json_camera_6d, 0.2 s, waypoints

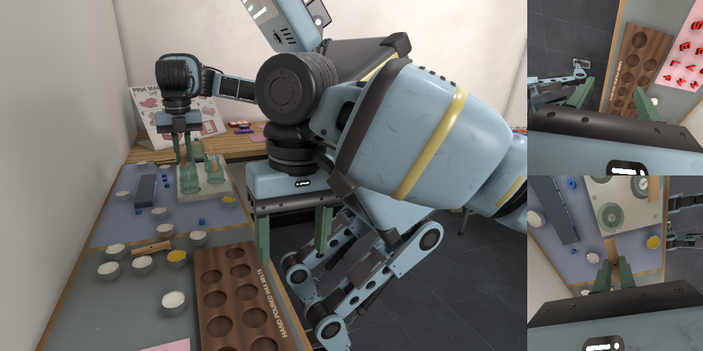R -213 -50 779, 1 92 39, 96 -12 25, 15. L 39 97 391, 2 92 40, -96 12 -24, 70. Base. Camera 408, -2 -92 -40
{"right": {"position": [-0.213, -0.050, 0.779], "rotation": [-0.272, -0.376, 0.886, 0.962, -0.118, 0.245], "gripper": 0.015}, "left": {"position": [0.039, 0.097, 0.391], "rotation": [0.272, 0.378, -0.885, -0.962, 0.122, -0.243], "gripper": 0.070}, "base": [0.000, 0.000, 0.000]}

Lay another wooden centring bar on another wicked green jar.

{"right": {"position": [-0.220, -0.071, 0.820], "rotation": [-0.271, -0.380, 0.884, 0.962, -0.122, 0.243], "gripper": 0.007}, "left": {"position": [0.039, 0.097, 0.391], "rotation": [0.272, 0.377, -0.885, -0.962, 0.122, -0.243], "gripper": 0.070}, "base": [0.000, 0.000, 0.000]}
